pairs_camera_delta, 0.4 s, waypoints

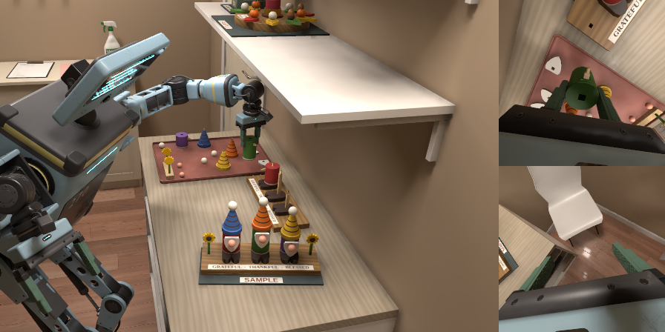R -343 232 909, 46 87 16, -48 40 -78, 110. L 2 -92 1848, -6 88 48, -83 23 -51, 51. Base. Camera 920, 5 -88 -48

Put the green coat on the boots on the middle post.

R: position x=+0 y=+1 z=+0 | L: position x=+46 y=-12 z=-109 rotation rx=-2.3 ry=+36.6 rz=+19.9 grip=-9 | base forward=+0 left=+0 turn_left=+0.0
